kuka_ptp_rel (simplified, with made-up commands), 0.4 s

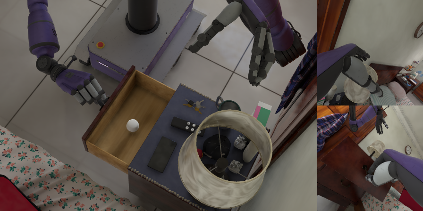R joints 36 13 -53 71 141 -43 -119, 682 181 71, 18 84 -51, -1 52 85, 0, tips 27 73 216, 30 97 218, 11 79 110, -17 75 98, -39 73 89. L joints 61 61 3 139 26 -113 108, 661 645 835, 93 -4 -35, -12 -97 -19, 168, tips 26 19 216, 37 -182 218, 7 -183 219, -22 -184 213, -49 -181 180. Torso joints 280. Camera 1349 753 1901, -39 -17 -90, -49 87 5

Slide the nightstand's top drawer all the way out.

R: PTP_REL {A1 -1.91, A2 1.88, A3 3.41, A4 1.41, A5 -2.39, A6 -2.67, A7 1.81}
R: GRIP(0.2)
L: PTP_REL {A1 -0.13, A2 -0.01, A3 0.02, A4 0.02, A5 -0.04, A6 0.04, A7 0.02}
